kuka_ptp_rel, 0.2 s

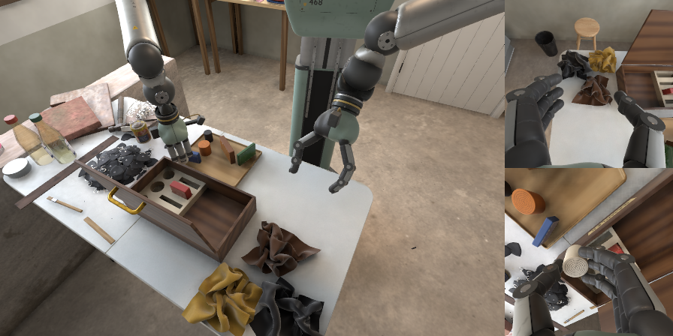R joints 96 67 -118 105 -67 -4 89, 455 -406 138, 1 0 -100, 79 62 1, 34, tips 0 -47 145, 23 -5 138, 0 5 143, -23 -5 137. L joints 106 22 -118 117 -46 -39 -115, 583 -3 279, 66 -27 -70, -37 -93 0, 79, tips 0 49 145, 23 -48 146, 0 -47 147, -23 -48 146. Torso joints 785. Base. Camera 978 -32 729, -65 -18 -74, -22 97 -4

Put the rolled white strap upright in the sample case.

R: PTP_REL {A1 1.33, A2 0.73, A3 -2.16, A4 -5.33, A5 1.19, A6 2.45, A7 -2.47}
R: GRIP(18.6)
L: PTP_REL {A1 0.13, A2 0.02, A3 0.09, A4 0.05, A5 -0.15, A6 0.12, A7 0.12}
L: GRIP(79.1)
SET_torso({t1 -1.1})
